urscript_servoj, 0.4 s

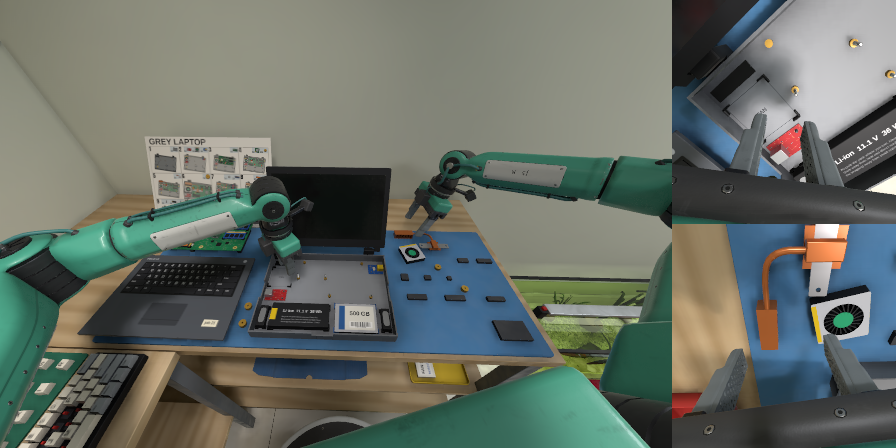R joints 112 64 -123 97 -67 64 -60, 592 -375 879, 6 31 -95, -100 9 -4, 70. L joints 82 23 -83 105 84 -94 17, 521 22 877, 0 -1 -100, -91 -42 1, 32. Torso joints 543. Base. Camera 137 -20 1341, 73 -17 -66, -23 -97 0
servoj([1.9555, 1.1115, -2.1434, 1.6983, -1.1654, 1.1228, -1.0556]) # right
rq_move(92) # right
servoj([1.4372, 0.3994, -1.4565, 1.8343, 1.4666, -1.6488, 0.2882]) # left
rq_move(181) # left
set_torso([0.543])
set_base([0.000, 0.000, 0.0000])

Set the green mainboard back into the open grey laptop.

servoj([1.9929, 1.1780, -2.1273, 1.9000, -1.4075, 1.2941, -0.8983]) # right
servoj([1.4359, 0.5344, -1.4359, 1.7393, 1.4708, -1.6442, 0.3325]) # left
set_base([0.000, 0.000, -0.0001])
